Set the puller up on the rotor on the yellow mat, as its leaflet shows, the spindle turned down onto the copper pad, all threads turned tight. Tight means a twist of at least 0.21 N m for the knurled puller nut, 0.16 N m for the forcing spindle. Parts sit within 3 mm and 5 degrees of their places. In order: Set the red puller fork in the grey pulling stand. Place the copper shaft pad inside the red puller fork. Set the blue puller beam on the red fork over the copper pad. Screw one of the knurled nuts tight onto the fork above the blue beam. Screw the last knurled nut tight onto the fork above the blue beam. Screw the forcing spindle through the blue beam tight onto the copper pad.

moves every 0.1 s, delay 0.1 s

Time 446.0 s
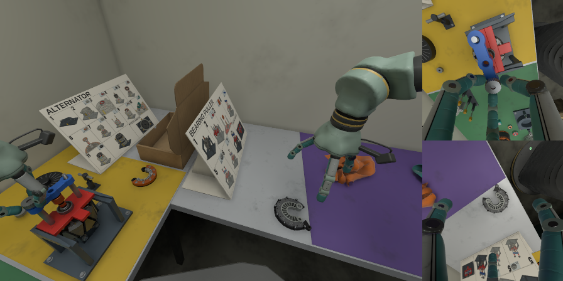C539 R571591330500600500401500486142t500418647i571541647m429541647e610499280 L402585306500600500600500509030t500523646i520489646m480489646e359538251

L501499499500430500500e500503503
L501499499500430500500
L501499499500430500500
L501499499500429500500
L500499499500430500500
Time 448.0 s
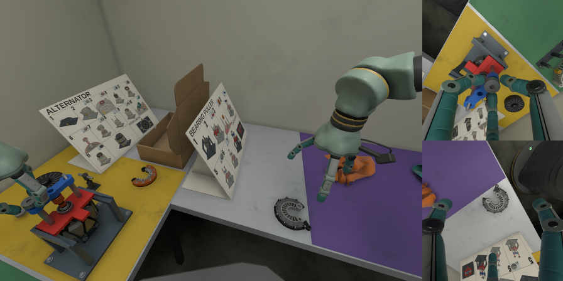C539 R571591330500600500401500486142t500418647i571541647m429541647e610499280 L402585306500600500457500410031t500523646i521488646m479488646e359550256

hold
hold
L501499498500499500500
hold
hold
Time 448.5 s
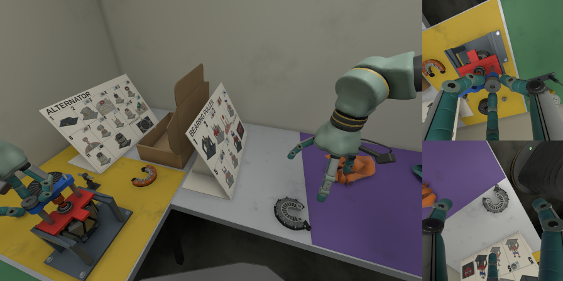C539 R571591330500600500401500486142t500418647i571541647m429541647e610499280 L402585306500600500486500401031t500523646i521488646m479488646e359551257

Lt500496500i498501500m503502500
L500499499500501500500t500495500i497502500
L500499499500506500500m503502500
L500499499500514500500t500501500i497502501m503502501
L500499499500532500500t500493497i492505497m508504497
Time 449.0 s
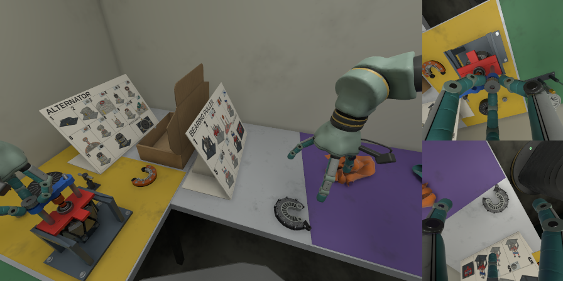C539 R571591330500600500401500486142t500418647i571541647m429541647e610499280 L402586306500600500480500402026t500521647i519489647m482490647e359551257

L500499499500550500500t500485493i483510491m516509491
L500499499500562500500t500482491i479513486m521512486
L501498499500567500500t500484492i481512488m518510489
L501498499500568500500t500486493i483512489m517509490
L500498499501568500500m518508490
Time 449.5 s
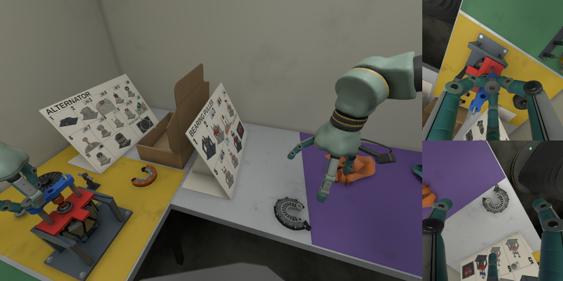C539 R571591330500600500401500486142t500418647i571541647m429541647e610499280 L402586306500600499414500450021t500518646i516489646m484492646e359548255

L500498499501568500500t500485493
L500497499500568500500
L500498499500568500500i483513489m519509489
L500498499500568500500
L500498499500568500500
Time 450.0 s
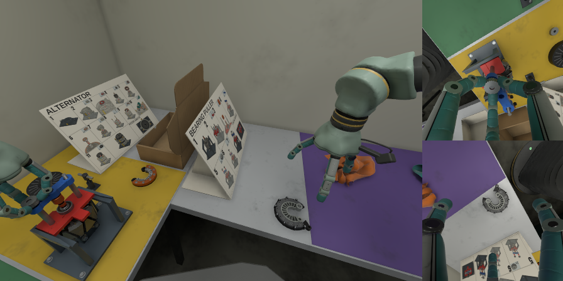C539 R571591330500600500401500486142t500418647i571541647m429541647e610499280 L402586306500600500411500546021t500518646i516489646m484491646e358544254

L500497499500568500500
L500497498500568500500
L500498498500568500500
L500498498500568500500
L500498499500565500500t500486493i484513489m519508489
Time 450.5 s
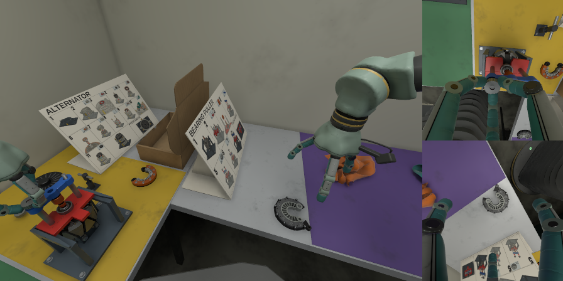C539 R571591330500600500401500486142t500418647i571541647m429541647e610499280 L402586306500600499492501600021t500518646i516489646m483491646e359541253

L499497499500552500500
L499497499501537500500
L499497499501525500500
L500498499500520500500
L500498499500519500500t500485493i484514490m521507489
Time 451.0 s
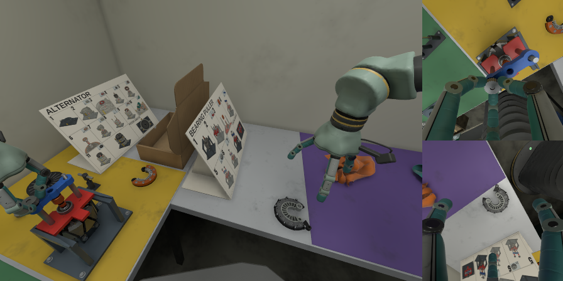C539 R571591330500600500401500486142t500418647i571541647m429541647e610499280 L402586306500600500548500588021t500518646i516489645m483492646e359540252

L500497499500519500500
L499497499500520500500
L499497499500520500500
L500498499500520500500i486514490m521506489
L500498499501519500500m521505489
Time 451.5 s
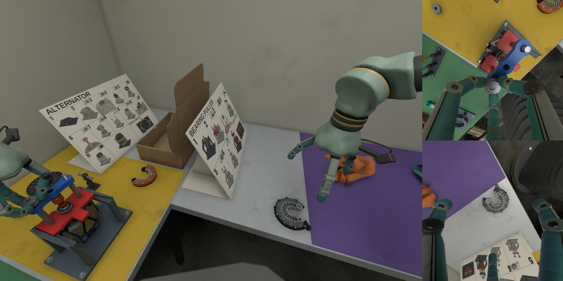C539 R571591330500600500401500486142t500418647i571541647m429541647e610499280 L402586306500600499571500571021t500518646i515489645m483492646e359539252

L500498499501515500500
L500497499500511500500t500486493i488514491m521504490
L500497499500508500500
L500498500500507500500
L500498500500507500500t499485493i488515491m522504489
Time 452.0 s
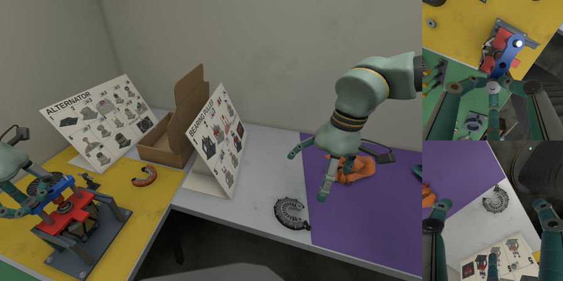C539 R571591330500600500401500486142t500418647i571541647m429541647e610499280 L402586306501600500582500558021t500518646i515489645m482492646e359539252

L500498499500507501500
L499498499500507501500
L500499499500500500500t499485493i489515491m522503489
hold
hold
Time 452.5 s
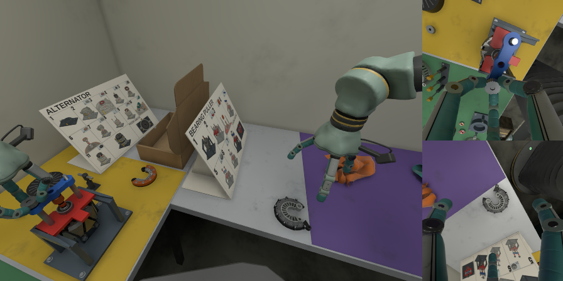C539 R571591330500600500401500486142t500418647i571541647m429541647e610499280 L402586306500600499584500554021t500518646i515489645m483492646e359539252

hold
Lt499486493i489516492m523503489
hold
L500499499500505500500
L500499499500511500500
L500499499500513500500
hold
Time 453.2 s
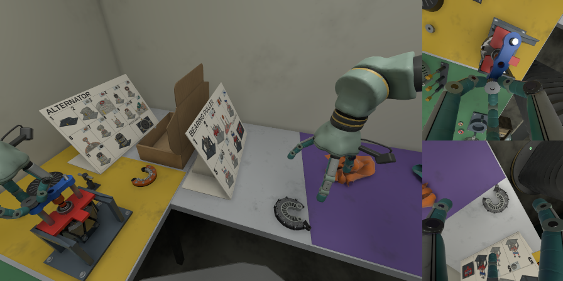C539 R571591330500600500401500486142t500418647i571541647m429541647e610499281 L402586306501600499587500549022t500518646i516490645m483491646e359539252

hold
Lt499486492m522502489
Lt499486492
Lt499486494i488513492m521504490
Lt500493498i494507497m510502496
Lt500500501i500500501m500500501
Lt500501500i502500500m499499500
L500499499500501500500t500503500i503499500m498498500
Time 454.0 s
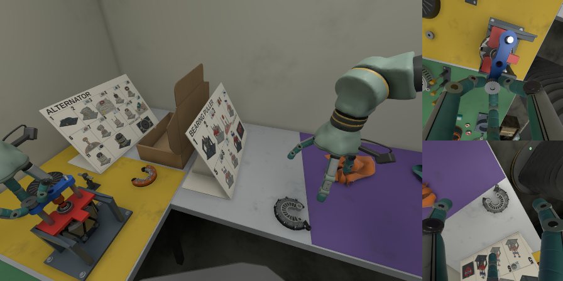C539 R571591330500600500401500486142t500418647i571541647m429541647e610499280 L402586306501600499589500545025t500520647i517488646m481491647e359539252

Lt500503499i504499499m498497499
Lt500509500i508496500m494495500
L496491500500499500500
L490479503500496500500i505498501
L476476509500487500500m498498500
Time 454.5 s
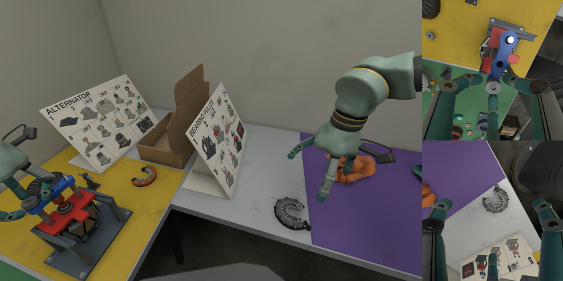C539 R571591330500600500401500486142t500418647i571541647m429541647e610499280 L401584307501600499589500546042t500529647i525485646m475486646e359538252

L460484516501476501500t500501500
L446498521500464501500i501500500
L440507523500455501500
L439511524500449500500
L440514523500445501500
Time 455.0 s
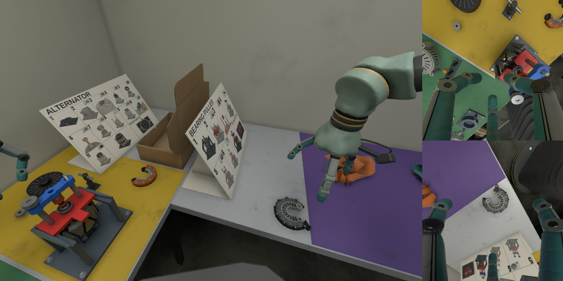C539 R571591330500600500401500486142t500418647i571541647m429541647e610499280 L380582316501600499555500583044t500530647i526485646m474485646e359538251

L441517523500442501500
L444520522500441501500
L447526521501440501500
L450533520501441502500
L455543517500442502500
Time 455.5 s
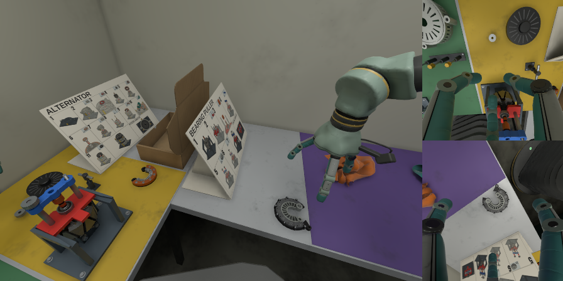C539 R571591330500600500401500486142t500418647i571541647m429541647e610499280 L356592326501600500472501596044t500530647i526485646m474485646e359544256

L462550515500445501500
L472555511501450501500
L481556508501457501500
L489550505501467501500
L495541502501476501500
